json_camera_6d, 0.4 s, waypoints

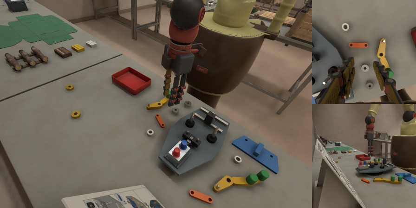R 52 -31 598, -9 71 70, -45 -65 61, 45. Base. Camera 504, 8 -71 -70
{"arm": {"position": [0.052, -0.031, 0.598], "rotation": [-0.889, 0.260, -0.376, -0.449, -0.652, 0.610], "gripper": 0.045}, "base": [0.000, 0.000, 0.000]}

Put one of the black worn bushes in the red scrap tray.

{"arm": {"position": [0.124, -0.005, 0.535], "rotation": [-0.712, 0.452, -0.538, -0.698, -0.538, 0.472], "gripper": 0.045}, "base": [0.000, 0.000, 0.000]}
